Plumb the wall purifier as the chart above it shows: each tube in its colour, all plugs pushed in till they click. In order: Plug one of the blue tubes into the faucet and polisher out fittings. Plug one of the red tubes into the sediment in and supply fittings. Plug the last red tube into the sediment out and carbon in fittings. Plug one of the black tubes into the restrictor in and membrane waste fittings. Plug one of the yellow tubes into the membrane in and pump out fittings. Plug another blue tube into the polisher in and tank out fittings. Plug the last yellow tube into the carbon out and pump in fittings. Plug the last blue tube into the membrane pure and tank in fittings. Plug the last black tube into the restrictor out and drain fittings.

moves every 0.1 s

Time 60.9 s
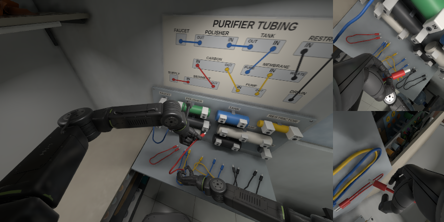C543 R523666306466527590416533458014t514520591i514559591m505536562r492534555l482533550e609607241 L536603313585544471532413462000t515468590i516454592m506462553r492464547l482465543e432571307 E500544

hold
hold
R499499499t500504500i500495500
R499498499
Rt500504500i500495500
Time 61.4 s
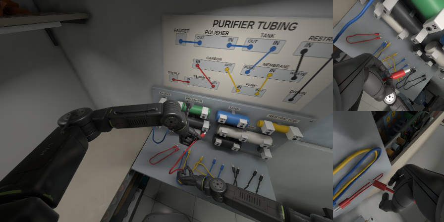C543 R522666306466527590416533458009t514524591i515554591m505536562r492534555l482533550e609607241 L536603313585544471532413462000t515468590i516454592m506462553r492464547l482465543e432571307 E500544

Ri500495500
Rt500502500i500495500
Rt500502500i500495500
Rt500503500i501495500
Rt500503500i501495500
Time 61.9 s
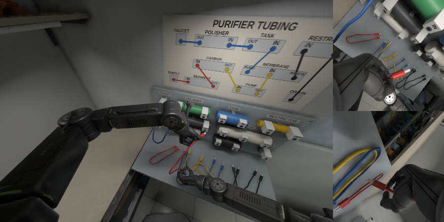C543 R522665306466527590416533458002t514527591i516547592m505536562r492534555l482533550e609606241 L536603313585544471532413462000t515468590i516454592m506462553r492464547l482465543e432571307 E500544

Rt500503500i501495500
R498499500501499499500t500504500i500495500 L497501497
R494498507507497496500t500505499i500495499 L486510491500497497500
R489497517513493492500i501495498 L473521484499494494500
R484496527520490488500t500502499i500498499 L459532478498491490500
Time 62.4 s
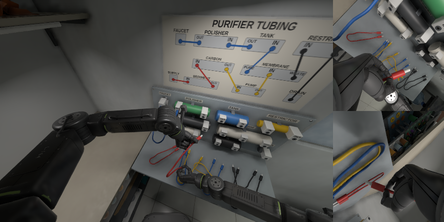C543 R520665310463521590419541457000t515529592i516544593m505536562r492534555l482533550e608607244 L531608310588541475530412463000t515468590i516454592m506462553r492464547l482465543e427574305 E500544

R480494532524487485500t502513492i503488491m500500499r500500499l500500499 L450539477498490488500
R479493536527487483500t503524483i505479481m500500497r500500497l500500498 L445543480497488486500
R479492537527486483500t505527479i507476477 L444546486496487486500e435527445
R479491537527486483500i506477478m500500497l501500498 L445547496496487487500e442518445
R479491537527486483500t503523484i505480483m500500497r500500498l501501498 L446547507495487488500e452509450
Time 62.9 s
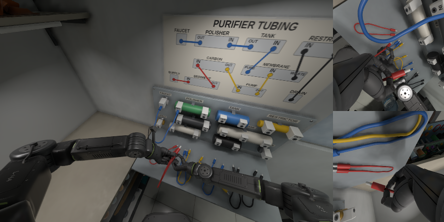C543 R512661324448498585441573465000t515530591i516544592m506536559r492534553l482533548e604606261 L510625306597522490518406472000t515468590i516454592m506462553r492464547l482465543e403586286 E500544

R480491538527486482500t504524482i506478481r500500498 L450546520494487489500e465503461
R480492538527486482500t504526479i506476478m500500497r500500498l500500498 L454544532494487491500e478499475
R480491539527486482500t505528476i507475474r500500498l500500498 L459541542494488493500e490498489
R480491539527486483500t505529475i507474473m500500497r500500498 L463538549494489495500
R484492537524488485500r500500498l500500498 L468535554494490497500
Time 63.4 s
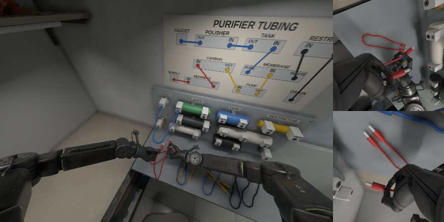C543 R504658338431484571464592486000t515531591i516545592m506536555r492534550l482533545e595603276 L494641319599511503511402482000t515468590i516454592m506462553r492464547l482465543e394587276 E500544

R488493534519490488500r500501498l500501498 L471533557494491498500
R496496528512494493500m500501499 L474531559493492499500
R502498523t504526479i506475477m500501499r500501498 L476529558493493500500
R505500514t503522484i505478482m500501498l500501499e492511494 L481525552494495501500
Rt502518488i504481487r500501498e496503500 L486520543495496501500
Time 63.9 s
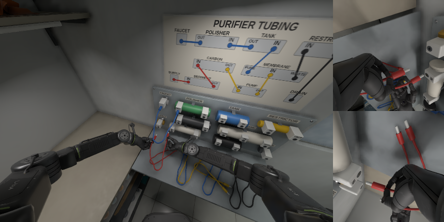C543 R501656350423480561475597500000t515531591i516545592m506537553r492535547l482535543e588609276 L483654343599510512511401493000t515468590i516454592m506462553r492464547l482465543e402594280 E500544

Rt502515490i503484489m500501499 L492513528
Rt502516490 L497506513498499501500
Rr499501500
hold
Ri503484489
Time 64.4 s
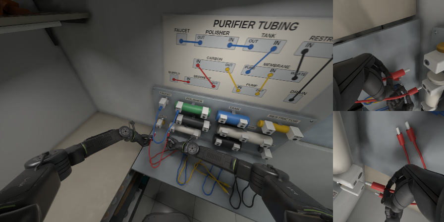C543 R502656350423480561475597500000t515530591i516544592m506538552r491536547l482535542e588608276 L481657350598511514512401496000t515468590i516454592m506462553r492464547l482465543e407596283 E500544

hold
Rm500500501
hold
L501499500
L502499500
hold
L501499499
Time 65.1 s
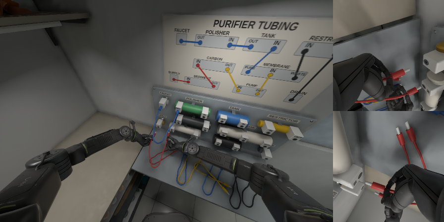C543 R502656350423480561475597500000t515530591i516544592m506538553r491536547l482535542e588608276 L481657350598511514512401496000t515468590i516454592m506462553r492464547l482465543e408596283 E500544

hold
hold
R503499501498504500500
R507499502496508501500
R508499503496509501500
R508500504496507501500
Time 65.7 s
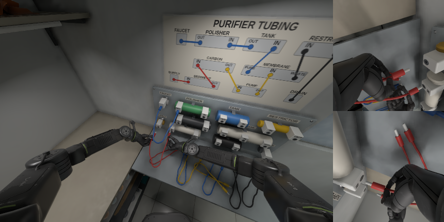C543 R503656351428481566474596499000t515530591i516544592m506538553r491536547l482535542e589604280 L481657350598511514512401496000t515468590i516454592m506462553r492464547l482465543e408596283 E500544

R506500504
R504500505
R503499505
R502499505
R502499504
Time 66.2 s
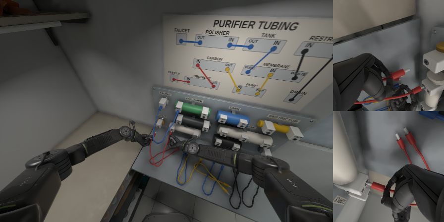C543 R505657354430482569473596497000t515530591i516544592m506538553r491536547l482535542e589603281 L481657350598511514512401496000t515468590i516454592m506462553r492464547l482465543e408596283 E500544

hold
Rt502520487i504482486
Rt503522485i505480483
Rt504525482i506478480
Rt504527479i506476477
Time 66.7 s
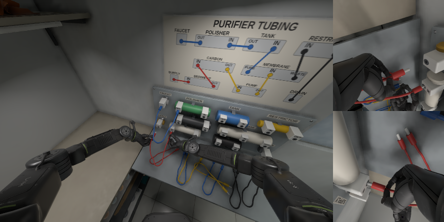C543 R505657354430482569473596497000t515530591i516544592m506538553r491536547l482535542e589604281 L481657350598511514512401496000t515468590i516454592m506462553r492464547l482465543e408596283 E500544

Rt505529476i507474474
R498498502500500499500t506529475i508474473
R499497505499501497500e496475525
R502498509497501493500
R505498511496502490500
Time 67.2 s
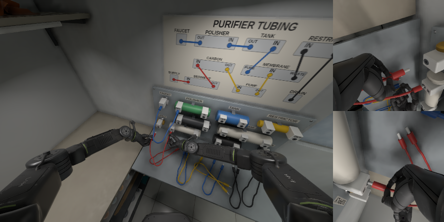C543 R504657355430485569476597496000t515532590i516546591m506538553r491536547l482535542e588598287 L481657350598511514512401496000t515468590i516454592m506462553r492464547l482465543e408596284 E500544

R507498512497501493500
R504496512500500501500
R505497512502500506500
R507498512501501503500t506527477
R509499511499501495500i507471476
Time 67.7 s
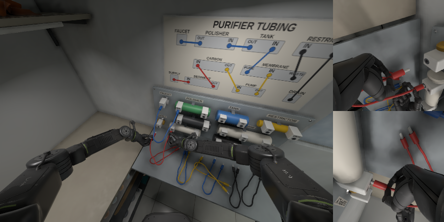C543 R505656358429487570477597495000t514533589i516547590m506538553r491536547l482535542e587597290 L481657351598511514512401496000t515468590i516454592m506462553r492464547l482465543e408596285 E500544

R508498512499501494500
R505499512501501500500
R504499513503501506500
R509500513503501507500
R512501513t506525478
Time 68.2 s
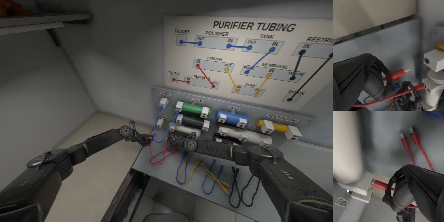C543 R505656359429486569476597496000t514534589i516548590m506538553r491536547l482535542e587600288 L482657351598511514512401496000t515468590i516454592m506462553r492464547l482465543e408596285 E500544

hold
hold
Ri508470475
hold
hold
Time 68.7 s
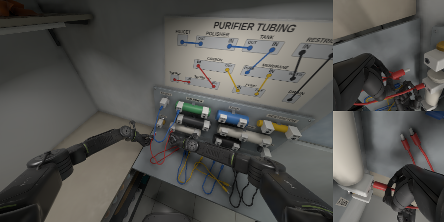C543 R507657360430484570475597497000t514534589i516548591m506538553r491536547l482535542e588605284 L482657352598511514512401496000t515468590i516454592m506462553r492464547l482465543e409596286 E500544

hold
hold
R500498504t506525479i507473479 L503502510
R498499496t504517487i505479486m500499502r500499502l500500502 L507502518
R504501485t502501497i501497497m500500505r501497504l501499503e511481511 L509501523
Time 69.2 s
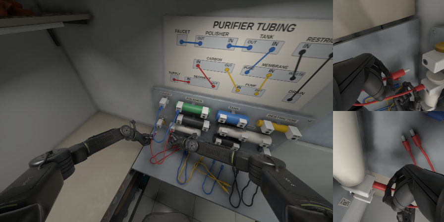C543 R506657359431484570475597497000t514533590i516547591m506538553r491536547l482535543e588602285 L482657353598511514512401496000t515468590i516454592m506462553r492464547l482465543e410596286 E500544

R512503473t500488501i499510501m500498507r500499505l501498504 L509500520
R517503455500498499500t500487501i498513501m500500504r500499504l500499503 L506498511
R519497442501495497500m499500504
R525486442503488492500t500495500i499504500m500500503r500500502l500500501 L501497499
R533476449504481488500t500499500r500500502l500500501
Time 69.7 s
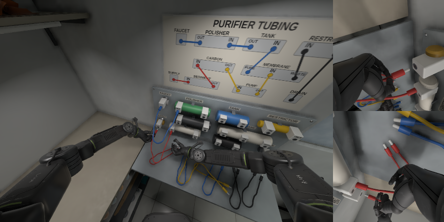C543 R512657341427486567478598497015t514520591i514559592m505537561r491534553l482534547e598594282 L484657357598511514512401496000t515468590i516454592m506462553r492464547l482465543e414597287 E500544

R539468455505476485500l500500501
R541465457505473483500r500500502l500500501
R542463456505472482500l500500501
R541462456505472482500
R541461456505472482500l501500501e535455463
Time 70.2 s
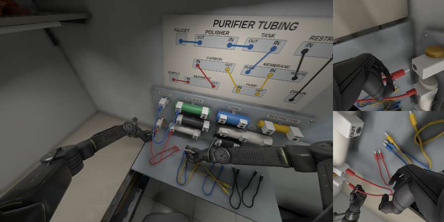C543 R528644323407502537503600500015t514520591i514558591m506537562r491534555l481534549e615571276 L484657357598511514512401496000t515468590i516454592m506462553r492464547l482465543e414597287 E500544

R540462456505472482500
R540463457505472482500
R539464458505472483500e525483443
R535468462505475485500l500499501
R529473469504479487500
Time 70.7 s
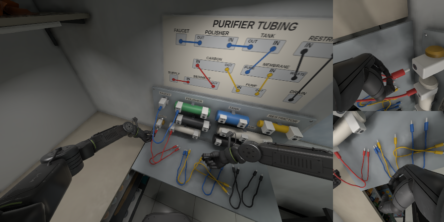C543 R544630305403524502524596512015t514520591i514558591m506537562r492534555l482533549e627560255 L484657357598511514512401496000t515468590i516454592m506462553r492464547l482465543e414597287 E500544

R519483479503486491500
hold
hold
hold
hold
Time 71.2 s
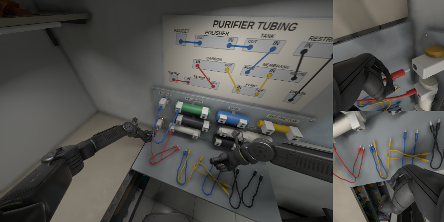C543 R549627300406532491530594517015t514520591i514558591m506537562r492534555l482533550e629558248 L484658357598511514512401496000t515468590i516454592m506462553r492464547l482465543e414597287 E500544

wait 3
L498499498
hold
R499499499
hold
hold
L500499503
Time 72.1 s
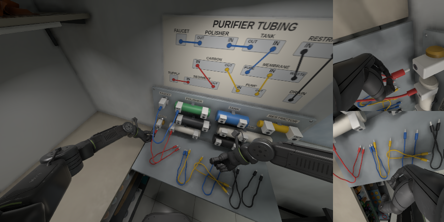C543 R549626300406532491530594517015t514520591i514558591m506537562r492534555l482533550e629558248 L483658357598511514512401496000t515468590i516454592m506462553r492464547l482465543e414597287 E500544

L501498507
L502498508
L502498507
L502499505
L501499504
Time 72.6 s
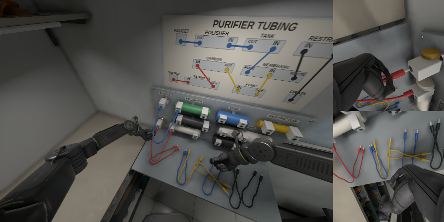C543 R549626300406532491530594517015t514520591i514558591m506537562r492534555l482533550e629558248 L484657360598511514512401496000t515468590i516454592m506462553r492464547l482465543e417597289 E500544

L502499504
L502499504
hold
hold
hold
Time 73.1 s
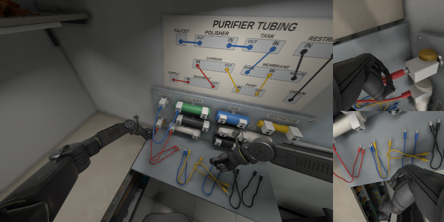C543 R549626300406532491530594517015t514520591i514558591m506537562r492534555l482533550e629558249 L485657362598511514512401496000t515468590i516454592m506462553r492464547l482465543e419597290 E500544

hold
L502499504498499504500
L504498508496499508500
L505498510497499511500
L505498511500499510500
L504498511500499503500
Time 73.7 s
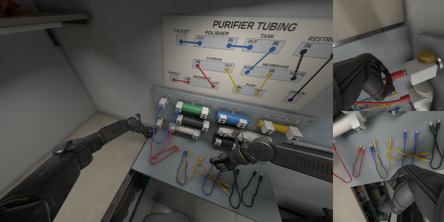C543 R549626300406532491530594518015t514520591i514558591m506537562r492534555l482533550e629558249 L486658364597521514521402499000t514467590i516454591m506462553r492464547l482465543e421594294 E500544

L504497512498500496500t506474478
L505497512499500498500i508529474
L504498510501500503500
L503498510501499501500
L503500511499500495500
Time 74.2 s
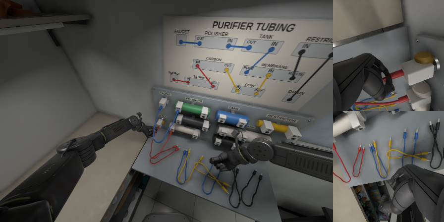C543 R549626301406532491530594518015t514520591i514558591m506537562r492534555l482533550e629558251 L487657366597522515522402500000t514466589i516453591m506462553r492464547l482465543e424594296 E500544

L503500511498500493500
hold
hold
hold
hold
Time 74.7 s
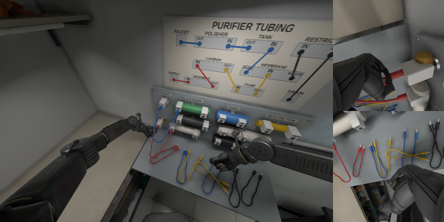C543 R549626301406532491530594518015t514520591i514558591m506537562r492534555l482533550e630558251 L487657367598516514516401501000t514466589i516453591m506462553r492464547l482465543e426596297 E500544

L501500505t505478482i507527479m500501501l500500501
L497499499t502489493i503514491m500501504r499500502l500500502
L485498496t501505501i500496500m499500505r500501503l501502505e479496495
L471495492t500513502i499489501m499501507r500501505l501502506e470494491
L460491478504501501500t500514501i498487500m500501506e452490480
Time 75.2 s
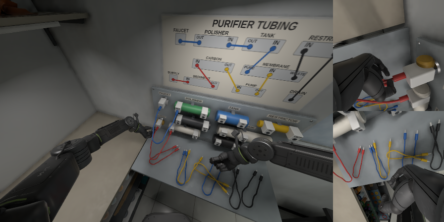C544 R549626300406532490530594517015t514520591i514558591m506537562r492534555l482533550e629558248 L481656363598516515516401501007t515474591i515446591m505463559r492465552l482467548e420594292 E500544

L458487459508502503500t499510501i498491501l500501503
L468483444517504508500t499503500i499497500m500500502r500500502
L482480436523505512500l500500501
L501481435526506514500t500499500i500501500
L516483436526508513500r500500501
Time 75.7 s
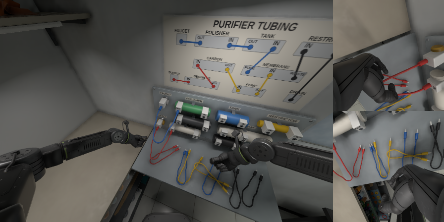C543 R549626300406532491530594517015t514520591i514558591m506537562r492534555l482533550e630558249 L472651342595528516531408475015t514480591i514441592m505464562r492465554l482467550e395586279 E500544

L530487438525509514500e482508470
L539491440525509516500r500501501e496530469
L546497447526508518500e513549471
L552502455526508520500e529558477
L556510466525507523500
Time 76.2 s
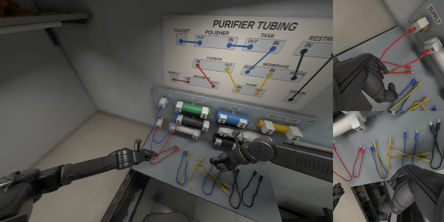C543 R549626300406532491530594517015t514520591i514558591m506537562r492534555l482533550e629558249 L487650321589543515544429445014t514479591i514442592m505464562r492466555l482467550e394596268 E500544

L559518476524507525500
L558526490522507527500
L554534504520508529500e571535519
L544539521518508530500e569522525
L533542535515507529500e565512527
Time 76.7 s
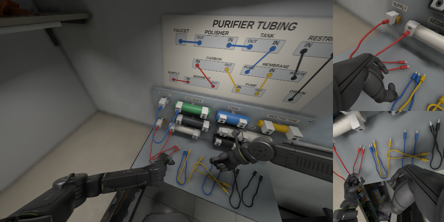C543 R549626300406532491530594517015t514520591i514558591m506537562r492534555l482533550e629558249 L510664320567570524556473422014t514479591i514442592m505464562r492466555l482467550e419615271 E500544

L520540543512506526500e556504524
L509535546509505522500e546499522
L501529543507504518500e536496518
L496524538505502514500e529495515
L495516528504501510500
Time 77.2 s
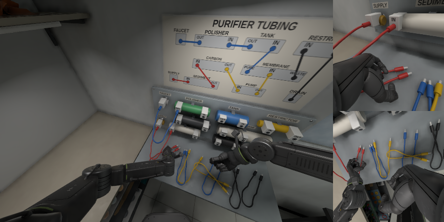C543 R549626300406532491530594517015t514520591i514558591m506537562r492534555l482533550e629558249 L513678337547583529556497417014t514479591i514442592m505464562r492466555l482467550e438615279 E500544

hold
hold
hold
hold
L504506503500501500500
L509512506
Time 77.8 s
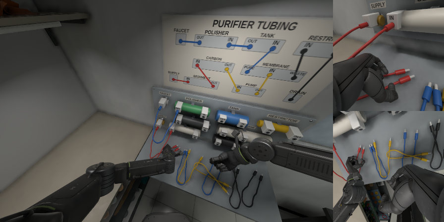C543 R549626300406532491530594517015t514520591i514558591m506537562r492534555l482533550e629558249 L512679340545584530556501417014t514479591i514442592m505464562r492466555l482467550e441615280 E500544

L511516507
L508516505499501499500
L505514503
L503512501
L501508500500500500500
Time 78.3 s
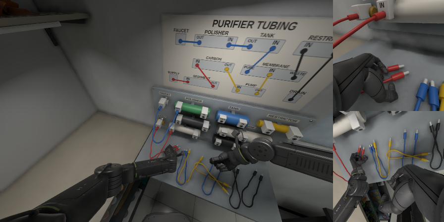C543 R549626300406532491530594517015t514520591i514558591m506537562r492534555l482533550e629558248 L516686342546584529554499416014t514479591i514442592m505464562r492466555l482467550e448616280 E500544

L500505499
hold
hold
hold
hold
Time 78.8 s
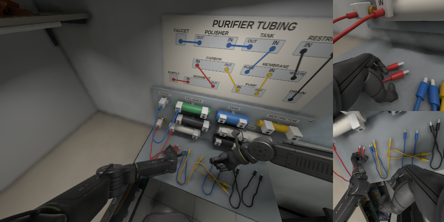C543 R549626300406532491530594517015t514520591i514558591m506537562r492534555l482533550e629558249 L516687343545584530554500416014t514479591i514442591m505464562r492466555l482467550e449616280 E500544

hold
L499501499t501497500i500502501
L498501499t501495500i500504501
hold
Li500505500
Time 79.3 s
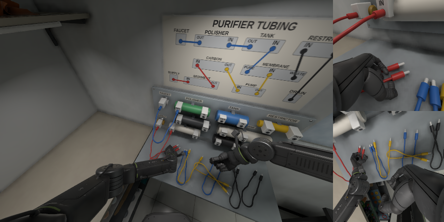C543 R549626300406532491530594517015t514520591i514558591m506537562r492534555l482533550e629558249 L516687343545584530554500416009t515476591i514444592m505464562r492466555l482467550e449616280 E500544

L499502498i501505500
Lt500499500i501505500
Lt500498499i501505500
Lt500497499i500505500
Li500505500
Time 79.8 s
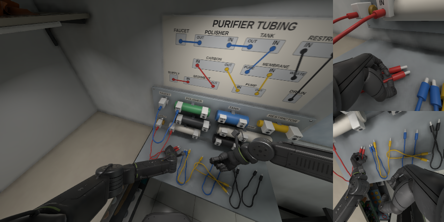C543 R549626300406532491530594517015t514520591i514558591m506537562r492534555l482532550e629558249 L516687343545584530554500416003t515472590i516450592m505464562r492466555l482467550e449616280 E500544

R499500499499501501500 L500499498t500498500i500505500
R497505498495506504500 L502488498499500499500t500497500i499500500
R494512497490511509500 L505475497498499497500t500497500e489494507
R491518495485517513500 L513461493495497491500t500496500e486493508
R489522494482520516500 L521452487491495484500t500496500i500499500e486494506
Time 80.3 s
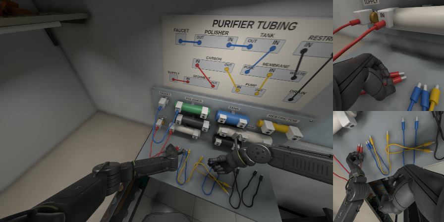C543 R547629300403523498523597506015t514520591i514558591m506537562r492534555l482532550e628559250 L518680342548583528555496417000t515469590i515451592m505464562r492466555l482467550e446615281 E500544

R489524492480522517500 L527447483488494478500t500496500e487496504
R489524492480523518500 L529444481486493475500t500496500e490497502
R489524492480523518500 L528442481484493473500t501497498i501505498e492498502
R488525493480524517500 L526441482482493472500t502486490i503516490m500500498r500500498l500500498e493498501
R488525494480524517500 L522442483481493472500t499499500i500504500m500499500r500500501l501500500e494499501
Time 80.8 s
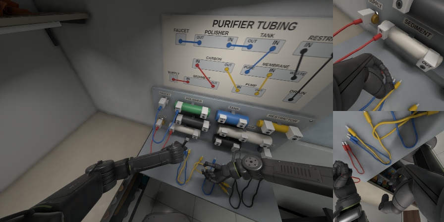C543 R542639298404500529491596472015t514520591i514558591m506537562r492534555l482532550e627565253 L531655334574565518555457429000t515463589i516454590m505464561r492466554l482467549e442613282 E500544

R487525493479524517500e495532494 L519442484480494472500i500503501m500500501r500500501e494499500
R487523493480522517500e494539483 L514445486480494473500t499500501i500503501l500500501e495500499
R488521493481522517500e493543473 L511448488481495474500t500498499i500502499m500500499r500500498l500500499e495500499
R488521493481522517500e491546465 L507451490480495475500i501503498m500500497l500500498e494500498
R488521493481523517500e487547459 L504452491479496474500t501497498r500500497e494501498
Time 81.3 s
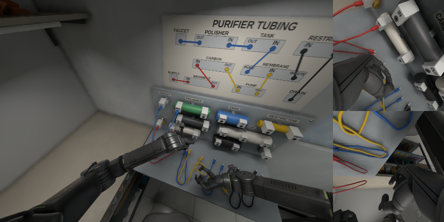C543 R538647297417490555462581456015t514520591i514558591m506537562r492534555l482532550e624581247 L537635329591541511540425448000t514464590i516455592m505463561r492466554l482467549e439613282 E500544

R488522493480523518500e483548455 L500453493478496473500m500500497l500500498e493502496
R487522493480524518500e478546453 L497454494477496473500r500499498e492503495
R487522492479524518500e474543453 L493457496477496473500l500499498e491503494
R487523492479524518500e470540453 L490459498477497473500m500500499
R487522493479524518500e467537455 L486463501476497473500
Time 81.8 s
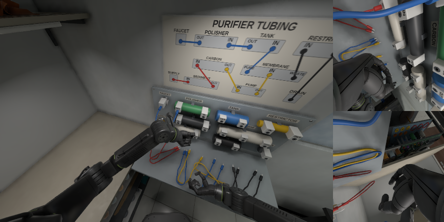C543 R533657295442492581429554455015t514520591i514558591m506537562r492534555l482532550e616599229 L536615327599508509510403478000t515464590i516455592m505463558r492465551l482466546e436615280 E500544

R486522493479524518500e464534456 L483465503476498474500
R487519494481522516500e465528462 L482470504478498476500
R488516495484519514500e467523468 L483475504482499480500t500498499i500502499
R492511496489513510500e476515478 L487483503488499486500
Re486508487
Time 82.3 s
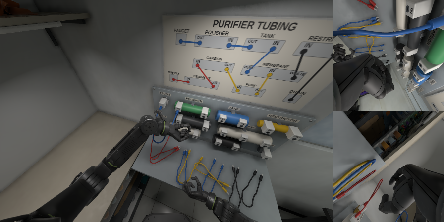C543 R530665294469505595408525469015t514520591i514558591m506537562r492534555l482532550e603610214 L530602329597479514478403508000t515464590i516455592m505463557r492465551l482466546e433616276 E500544

R498502499
L499499499499500498500
L500500499500500499500
hold
L501502497502500502500t500499499i500501499
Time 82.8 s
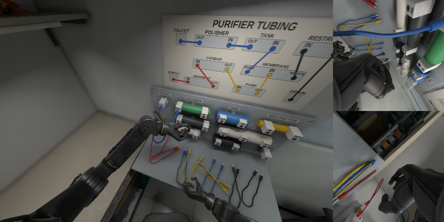C543 R530665294471506595408523470015t514520591i514558591m506537562r492534555l482532550e601611213 L530602329596477514476403509000t515464590i516455592m505463557r492465551l482466546e433617276 E500544

L508509493508501507500t500504500i500496500m500500501r500500501l500500501
L515517487515503513500t500512500i499490500m500500502r500500502l500501502
L520527483521505518500t499515501i498487500m500500505l500501503
L519535480525506522500r500500502
L515543480527507524500
